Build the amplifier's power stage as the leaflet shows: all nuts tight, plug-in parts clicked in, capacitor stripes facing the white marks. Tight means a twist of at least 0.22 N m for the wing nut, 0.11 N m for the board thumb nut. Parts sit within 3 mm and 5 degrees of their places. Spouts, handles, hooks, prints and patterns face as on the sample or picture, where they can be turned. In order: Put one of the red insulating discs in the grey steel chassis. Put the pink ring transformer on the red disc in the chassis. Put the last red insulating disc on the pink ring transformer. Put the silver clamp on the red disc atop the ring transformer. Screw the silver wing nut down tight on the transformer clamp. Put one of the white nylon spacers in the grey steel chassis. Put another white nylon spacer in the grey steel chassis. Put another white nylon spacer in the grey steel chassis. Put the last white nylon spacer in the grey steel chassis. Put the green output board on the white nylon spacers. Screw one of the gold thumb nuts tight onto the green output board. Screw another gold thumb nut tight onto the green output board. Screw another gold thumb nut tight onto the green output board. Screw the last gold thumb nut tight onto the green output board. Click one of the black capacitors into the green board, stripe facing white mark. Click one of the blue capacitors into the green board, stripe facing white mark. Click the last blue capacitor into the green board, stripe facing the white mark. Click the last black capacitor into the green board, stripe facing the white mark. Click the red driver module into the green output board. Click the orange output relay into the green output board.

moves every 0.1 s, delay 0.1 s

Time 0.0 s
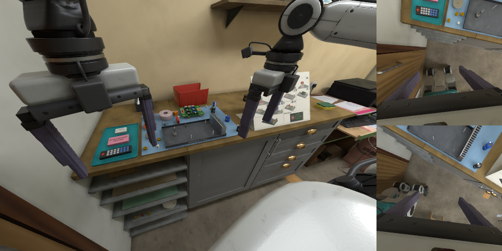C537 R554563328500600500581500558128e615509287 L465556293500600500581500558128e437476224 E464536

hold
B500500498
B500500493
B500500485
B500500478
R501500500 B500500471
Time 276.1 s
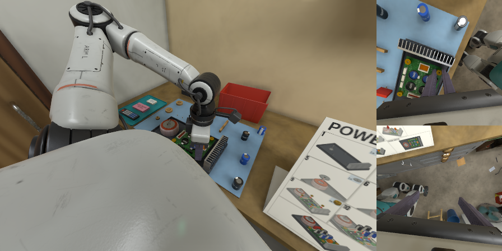C543 R598560166500600500553500415128e553507107 L510602316500600500485500401017e445510345 E558542

hold
L500498500
L500494499
L500494500
L499497500
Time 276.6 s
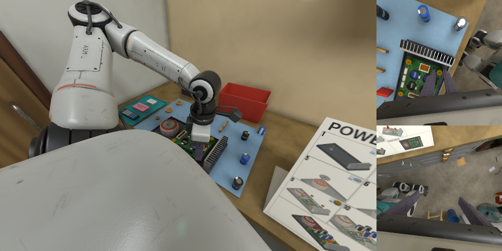C543 R598560166500600500553500415128e553507107 L510601317500600500485500401023e445509344 E558542

L500498500500487500500
L500498500500466500500
L500499500500451500500
L500500500500447500500
L500500500500446500500
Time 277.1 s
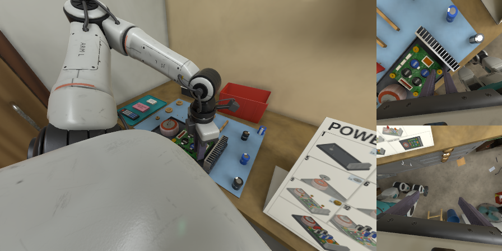C543 R598560166500600500553500415128e553507107 L510600317500600500538500408023e445507343 E558542

L500500500500446500500
L500500500500446500500
L500500500500446500500
L500500500500446500500e502493497
L500500500500446500500
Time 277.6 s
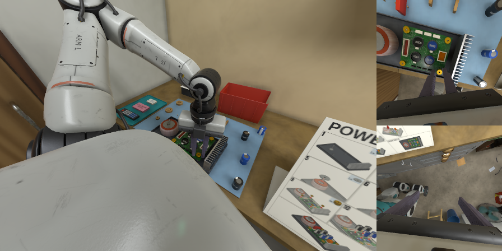C543 R598560166500600500553500415128e553507107 L510600317500600500599500485023e446502341 E558542

L500501500500446500500
L500501500500447500500
L500501500500447500500
L500501500500446500500
L500500499500446500500
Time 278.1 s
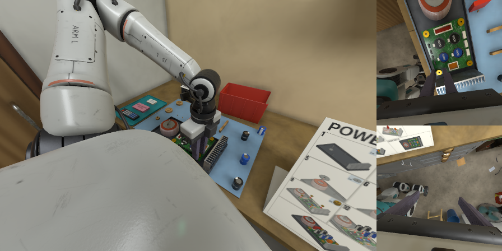C543 R598560166500600500553500415128e553508107 L510601317500600500565501576023e448497338 E558542

L500499500500446500500
L500499500501446500500e504488492
L500499500501446500500e502493495
L500499499500446500500e498500500
L500500500500446500500e499499500
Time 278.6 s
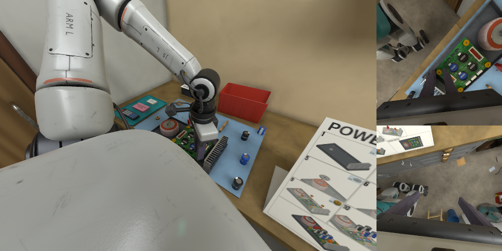C543 R598560166500600500553500415128e553508107 L510600316500600500468500595023e451490334 E558542

L500500501500447500500e500499500
L500500500500447500500e500498499
L500500500500446500500e499501500
L500500500500446500500e499502501
L500500500501446500500e500501501
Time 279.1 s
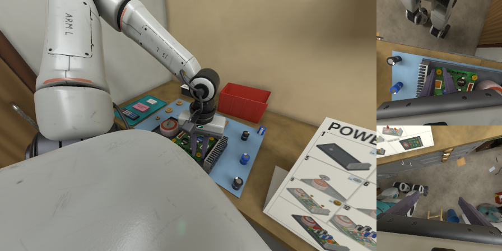C543 R598560166500600500553500415128e553508107 L510600316500600500405500532023e450490334 E558542

L500500500500446500500e502498499
L500500500500446500500e502498499
L500501500500446500500
L500502500500459500500
L501501500500480500500
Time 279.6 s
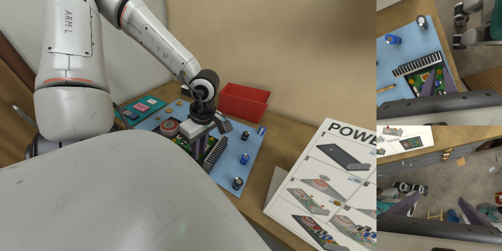C543 R598560166500600500553500415128e553508107 L510601316500600500429500430023e451489333 E558542

hold
hold
L499500500500501500477
hold
hold
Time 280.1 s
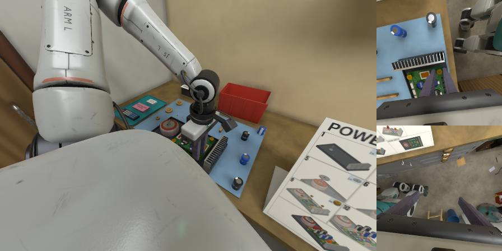C543 R598560166500600500553500415128e553508107 L510601316500600500436500423023e453487332 E558542

hold
L500500500500503500500
L500500500500522500500
L500500500500542500500
L500500500500551500500
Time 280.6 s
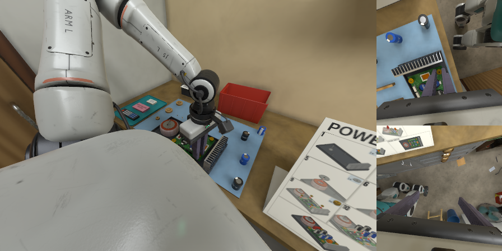C543 R598560166500600500553500415128e553508107 L510601316500600500420500440016e452489333 E558542

L500500500500552500500
L500500500500552500500
L500500500500552500500
L500500500500553500500
L500500500500553500500e494516508
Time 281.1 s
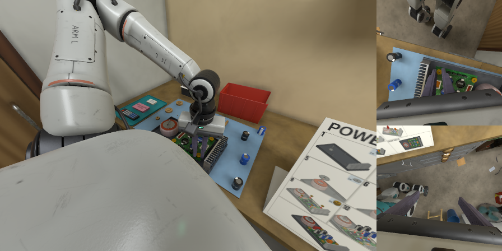C543 R598560166500600500553500415128e553508107 L510601316500600500403500525016e448497338 E558542

L500500500500552500500
L499500500500552500500
L499500500500553500500
L499500500500553500500
L499500500500552500500
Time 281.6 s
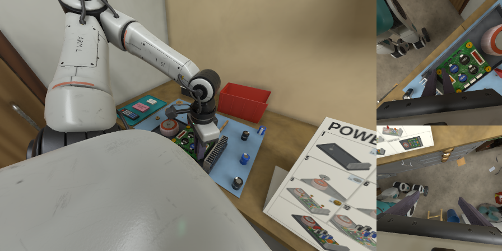C543 R598560166500600500553500415128e553507107 L510601316500600500478500598016e446503342 E558542

L499500501500552500500
L499500501500553500500
L499500501500553500500
L499500501500552500500
L499500501501552500500
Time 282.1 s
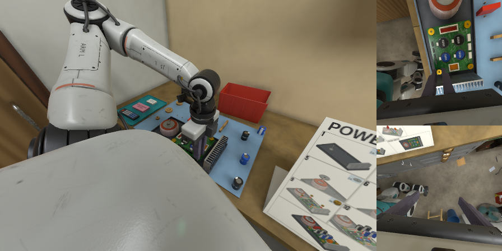C543 R598560166500600500553500415128e553507107 L510601316500600499570500571016e444508344 E558542

L499500501501553500500e500507503
L499500501501553500500
L500500501501552500500
L500500501501552500500
L500500501500553500500
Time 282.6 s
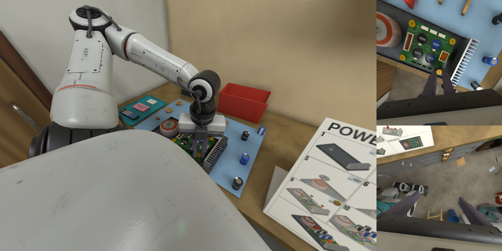C543 R598560166500600500553500415128e553508107 L510601316500600500598500480016e444511345 E558542

L500500501500553500500e499507502
L500500501501552500500
L500500501501552500500
L500500501500553500500
L500500501500551500500
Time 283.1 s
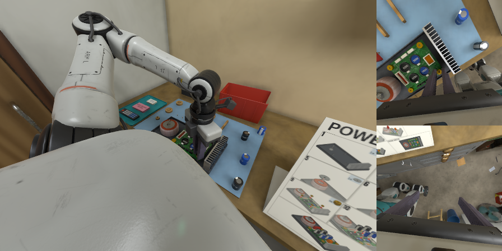C543 R598560166500600500553500415128e553508107 L510601316500600500536500407016e444514346 E558542

L501500501500542500500
L501500501500530500500e500505502
L501500501500519500500
L501500501500511500500
hold
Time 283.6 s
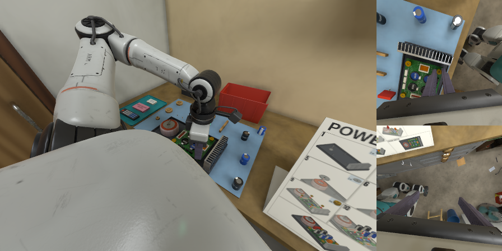C543 R598560166500600500553500415128e553508107 L510601316499600500476500403016e444516347 E558542

L501500501500501499500
hold
hold
L501500501501499500510
L501500501501499500507
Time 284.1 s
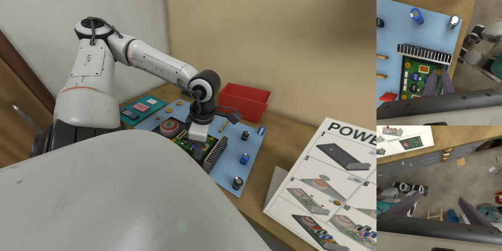C543 R598560166500600500553500415128e553508107 L510601316500600500473500404016e443516347 E558542

hold
hold
hold
hold
L499500499
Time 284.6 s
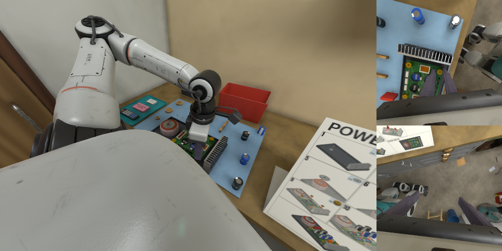C543 R598560166500600500553500415128e553508107 L510601317500600500473500404023e444516346 E558542

hold
L500499500500496500500
L500498500500477500500
L500498500500456500500
L500499499500447500500
